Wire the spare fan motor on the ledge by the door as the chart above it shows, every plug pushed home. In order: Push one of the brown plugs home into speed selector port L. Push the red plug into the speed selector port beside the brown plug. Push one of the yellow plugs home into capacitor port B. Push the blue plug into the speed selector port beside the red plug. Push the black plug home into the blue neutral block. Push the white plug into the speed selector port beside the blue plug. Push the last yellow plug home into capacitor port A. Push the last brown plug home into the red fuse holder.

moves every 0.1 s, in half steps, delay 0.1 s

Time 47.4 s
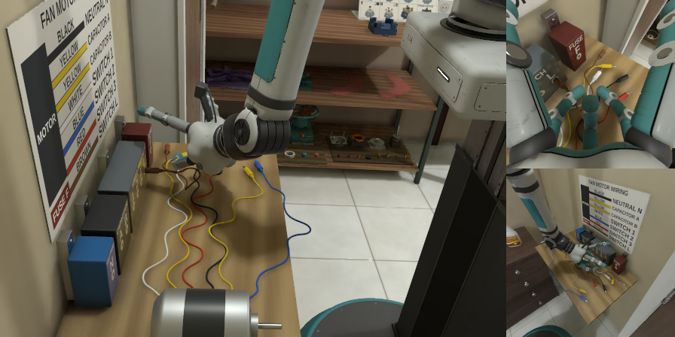C533 R477621450449556566574568500089t500381627i612464629m511515647r512483593l483494647e537489424

R514506509500538500500
R514506509500538500500
R516506509498538499500
R516508509498538499500
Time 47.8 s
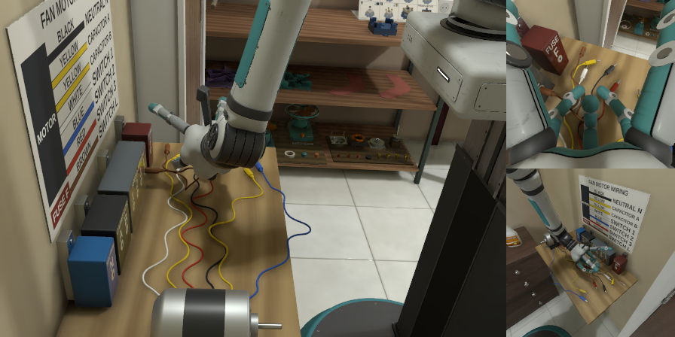C533 R481623452470556578570568478089t500381627i612464629m511515647r512483593l483494647e535493422

R513508510500538500500
R513510510500536500500
R514512509500536500500
R515512511500538500500
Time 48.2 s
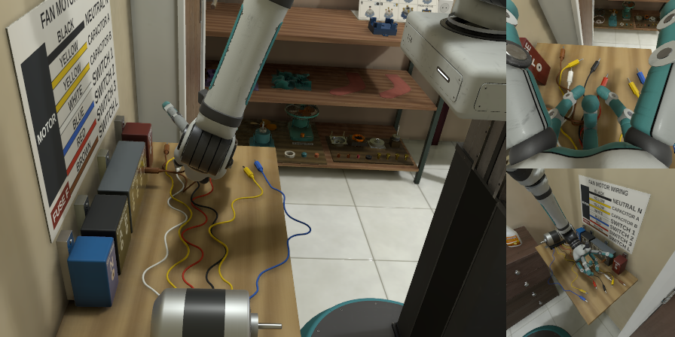C533 R484625454493556583562567459089t500381627i612464629m511515647r512483593l483494647e532499423

R513510510500538500500
R513510510500534500500
R512510510500530500500
R510508507500524500500
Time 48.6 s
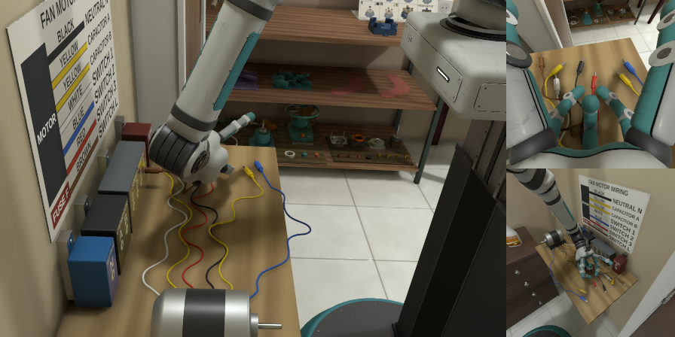C533 R488628455516556581548568444089t500381627i612464629m511515647r512483593l483494647e528506426

R507504504498516499500
R505500504498508499500
R503500503500502500500
hold
